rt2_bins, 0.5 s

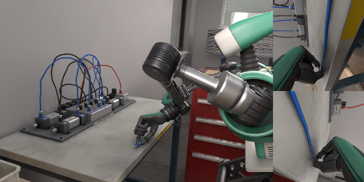R 493 -402 12, -4 -77 -63, 100 -6 1, 0, tips 15 40 125, 15 58 127, 7 43 75, -10 41 66, -21 39 60. L 460 144 12, 7 77 -63, -100 8 -2, 0, tips 15 -39 124, 15 -59 127, 7 -44 74, -10 -40 66, -22 -39 60. Base. Camera 132 986 413, 38 -90 -21, -92 -40 5

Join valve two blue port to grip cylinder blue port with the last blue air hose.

0 140 128 162 154 90 120 255 130 148 118 133 107 117 128 128 126 128 128 126 128 128 127 141 126 163 99 93 152 254 129 124 126 129 134 126 128 128 125 128 128 125 128 128 126 128 128 128
